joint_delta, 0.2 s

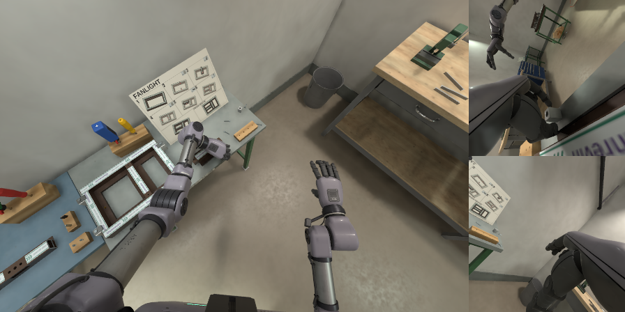R joints -32 8 129 0 -23 0, 402 -292 197, 61 -5 -79, 79 14 60, 96, tips 15 -12 123, 26 105 124, 5 106 125, -16 106 122, -40 102 103. L joints 33 -3 50 51 -87 -137, 547 76 26, 36 -38 -85, 56 82 -13, 19, tips 15 -23 124, 23 -70 125, 5 -44 74, -11 -40 66, -27 -38 60. Torso joints 608. Base. Camera 216 4 845, 36 3 -93, 8 -100 0

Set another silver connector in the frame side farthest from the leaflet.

L500500500500500500490t499492500i499508500m500500500r500500500l500500500 B500500500
